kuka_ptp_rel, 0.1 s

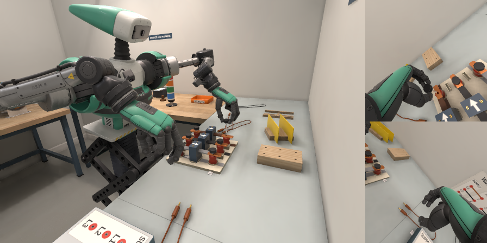R joints 117 92 -93 122 90 -66 11, 462 -325 990, -1 0 -100, 94 35 -1, 32, tips 15 23 124, 24 71 125, 7 71 126, -10 40 66, -22 39 59. L joints 112 52 -101 128 57 -76 81, 483 111 924, 1 0 -100, -100 0 -1, 18, tips 14 -30 124, 24 -64 126, 6 -63 125, -10 -43 55, -22 -42 51. Torso joints 199. Base. Camera 701 -630 1216, -47 81 -36, 88 48 -6

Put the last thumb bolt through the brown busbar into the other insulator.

R: GRIP(32.4)
L: GRIP(3.1)
L: SET_thumb({thumb_x -0.5, thumb_y 1.5, thumb_z 1.0})
L: SET_index({index_x 0.2, index_y -1.4, index_z 0.6})
